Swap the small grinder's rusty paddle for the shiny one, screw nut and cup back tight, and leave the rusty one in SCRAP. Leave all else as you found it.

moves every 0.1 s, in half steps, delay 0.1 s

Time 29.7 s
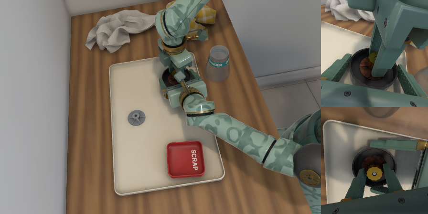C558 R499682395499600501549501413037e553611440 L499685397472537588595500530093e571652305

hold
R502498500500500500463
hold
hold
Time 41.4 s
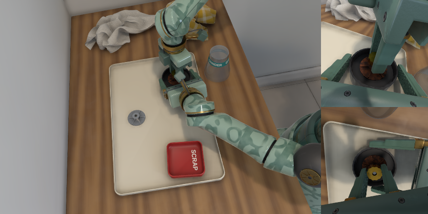C558 R499682395499600501561501421028e553611440 L499685397472537588595500530093e571652305

R502500500500396500500
R502498500500394500500
R502498500500392500500
R502498500500390500500
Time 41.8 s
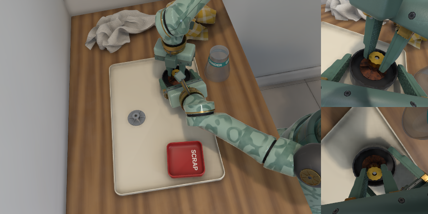C558 R499682395499600501599501488028e554613440 L499685397472537588595500530093e571652305

R502498500500392500500
R502498498500392498500
R502500498500392498500e500502498
R502498500500394500500
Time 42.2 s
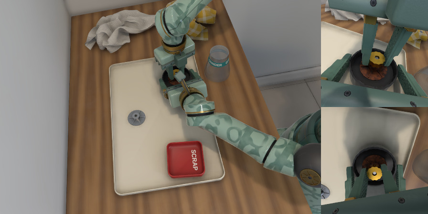C558 R499682395500600501577500564028e555615439 L499685397472538588595500530093e571652305

R502498500500392500500
R502498500500392500500
R502498500500394500500
R502500500500392498500
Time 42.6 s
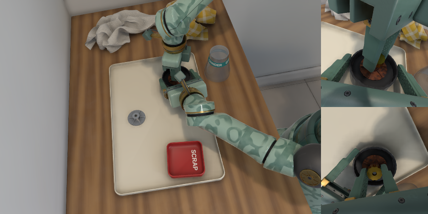C558 R499682395499600501506499600028e555616440 L499685397472537588595500530093e571652305

R502500500500392498500
R502498500500392500500
R502498500500392500500
R502498500500400498500
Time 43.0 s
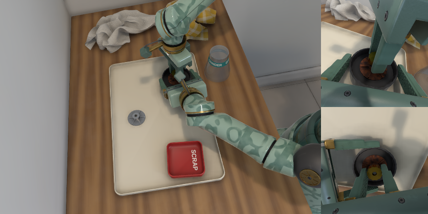C558 R499682395499600501432499573028e556618439 L499685397472537588595500530093e571652305

R502500500500438500500
R502500500500478500500
R502498502
hold
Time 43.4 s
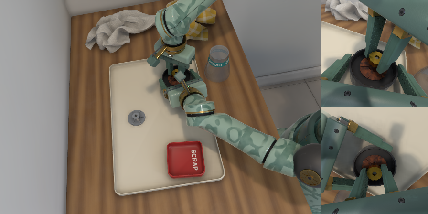C558 R499682395499600500414499551028e556619439 L499685397472537588595500530093e571652305

R502498500500500500510
R502498500500500500509
R502498500500508500500e498492500
R500498500500546500500e496490501
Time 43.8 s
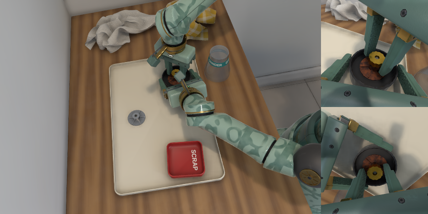C558 R499682395499600500415499553037e556618439 L499685397472537588595500530093e571652305

R500498500500586500500
R502500500500604500500
R502498500500608502500
R502498500500608502500
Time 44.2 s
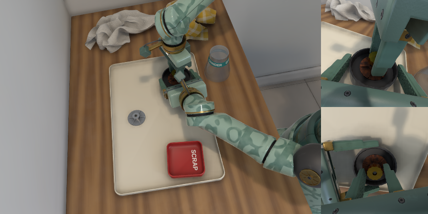C558 R499682395499600501471499596037e556617439 L499685397472537589595500530093e571652305

R500498500500608500500
R500498500500608500500
R502500500500608502500e496488503
R502500502500606502500
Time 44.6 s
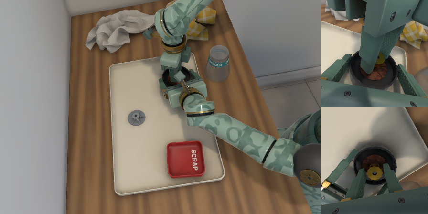C558 R499682395499600501550500587037e555615439 L499685397472537588595500530093e571652305

R502498500498606500500
R500498500498608500500
R500498500500608500500
R502498500500606500500
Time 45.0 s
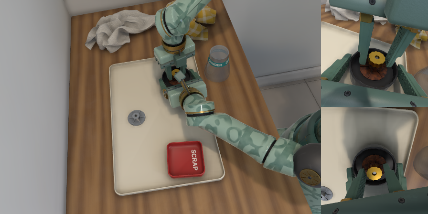C558 R499682395499600500597501523037e555614440 L499685397472537588595500530093e571652305

R502498500500606500500e496486499
R502498500500608500500
R502498498500608500500
R502500500500608500500
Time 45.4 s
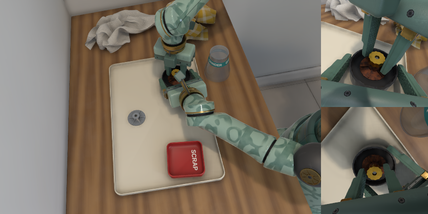C558 R499682395499600500584501446037e554612440 L499685397472537588595500530093e571651305

R500498500500600500500
R502498500500562500500
R502498500500522500500
hold
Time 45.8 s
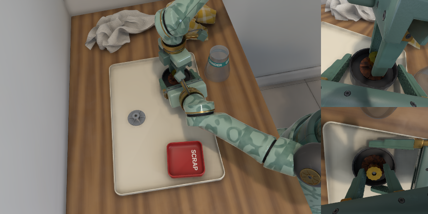C558 R499682395500600500549501413037e554611439 L499685397472537589595500530093e571651305

hold
R500498500500500502463
hold
R502498500
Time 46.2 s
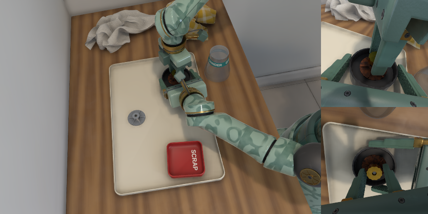C558 R499682395499600501548501413028e554611440 L499685397472537589595500530093e571651305

hold
R502498500500492500500
R502498500500454500500
R502500500500414498500
